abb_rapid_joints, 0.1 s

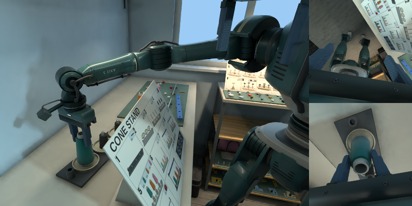R joints 79 30 -84 39 -96 84 -25, 617 -340 933, -2 -1 -100, 56 -83 0, 44. L joints 127 14 -89 93 -53 97 -98, 352 -9 1257, 0 0 -100, 0 -100 0, 110. Torso joints 455. Base. Camera 635 187 1295, -43 -80 -42, -89 46 3
T_ROB_R: MoveAbsJ [79.3,29.6,-84.4,38.8,-96.4,84.3,-24.8], vmax, fine, tool0;
T_ROB_R: g_MoveTo 44.3;
T_ROB_L: MoveAbsJ [127.0,13.5,-89.0,92.6,-53.3,97.3,-98.2], vmax, fine, tool0;
T_ROB_L: g_MoveTo 110.0;
Set_torso [455.2];
Set_base [0.0,0.0,0.0];

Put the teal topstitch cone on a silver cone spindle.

T_ROB_R: MoveAbsJ [78.6,30.0,-84.3,39.1,-96.4,83.3,-24.8], vmax, fine, tool0;
T_ROB_R: g_MoveTo 55.3;
Set_base [0.1,0.2,0.0];
